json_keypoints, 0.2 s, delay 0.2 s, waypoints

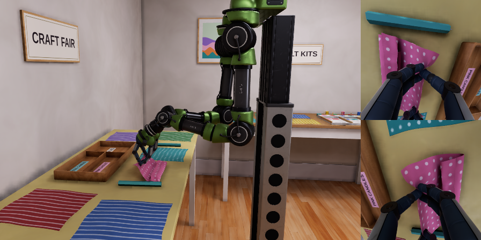R 499 -10 877, 20 0 -98, -98 5 -20, 0, tips 0 -6 145, 12 2 147, -12 2 147. L 504 124 881, 21 0 -98, 98 1 21, 0, tips 0 7 145, 12 -2 147, -12 -2 147. Base. Camera 232 1443 1326, 7 -98 -18, -100 -7 1
{"right": {"points": [475.4, -11.0, 994.2, 508.8, -10.9, 878.5, 489.2, -9.9, 874.5], "thumb": [0.0, -6.3, 144.6], "index": [11.5, 2.0, 146.5], "middle": [-11.5, 2.3, 146.8]}, "left": {"points": [478.6, 124.1, 998.3, 513.5, 123.8, 883.0, 493.9, 123.6, 878.9], "thumb": [0.0, 6.7, 145.1], "index": [11.5, -1.9, 146.7], "middle": [-11.5, -2.0, 146.9]}, "base": [0.0, 0.0, 0.000]}

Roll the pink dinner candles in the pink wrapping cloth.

{"right": {"points": [428.3, -11.2, 1001.0, 478.3, -11.2, 891.5, 459.5, -10.3, 884.7], "thumb": [0.0, 21.8, 125.9], "index": [11.5, -21.6, 132.2], "middle": [-11.5, -22.2, 132.3]}, "left": {"points": [421.5, 125.1, 1004.5, 474.9, 124.9, 896.6, 456.3, 124.8, 889.2], "thumb": [0.0, -22.4, 126.7], "index": [11.5, 21.8, 133.0], "middle": [-11.5, 22.8, 132.2]}}
